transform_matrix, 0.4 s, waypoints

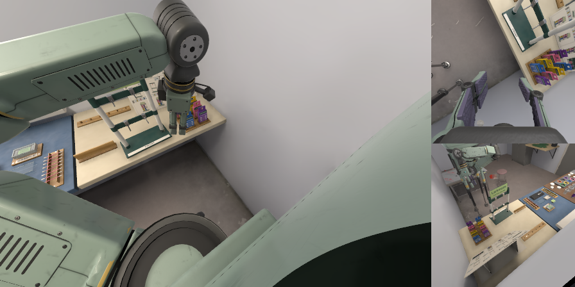R 564 -134 293, 33 8 -94, 84 -48 26, 63. Base. Camera 219 -42 592, 53 -35 -77, -56 -83 0
matrix: 0.434 0.838 0.331 0.564 0.873 -0.482 0.077 -0.134 0.224 0.255 -0.941 0.293; gripper: 0.063
base: 0.000 0.000 0.000

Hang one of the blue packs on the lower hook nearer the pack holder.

matrix: 0.591 0.576 0.564 0.627 0.621 -0.771 0.136 -0.178 0.514 0.270 -0.814 0.219
